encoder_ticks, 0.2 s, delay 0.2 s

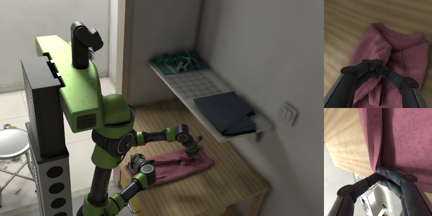R joints -24 -22 115 77 -63 102, 307 74 782, 0 65 -76, -10 -76 -64, 0, tips 0 -3 141, 12 6 144, -12 6 144. L joints -27 21 84 0 -68 126, 645 15 797, 37 39 -84, 39 -89 -24, 0, tips 0 4 142, 12 -3 144, -12 -7 145. Torso joints 548. Base. Camera -272 -1109 2104, 42 70 -58, 89 -45 10
1774,1799,3355,2928,1331,3210,0,0,-3,141,12,6,144,-12,6,144,1742,2284,3004,2049,1273,3486,0,0,4,142,12,-3,144,-12,-7,145,548,0,0,2048

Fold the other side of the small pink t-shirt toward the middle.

1766,1802,3340,2946,1343,3195,1,0,11,133,12,-6,138,-12,-6,138,1753,2274,3000,2056,1288,3474,0,0,1,141,12,-2,144,-12,-2,143,548,0,0,2048
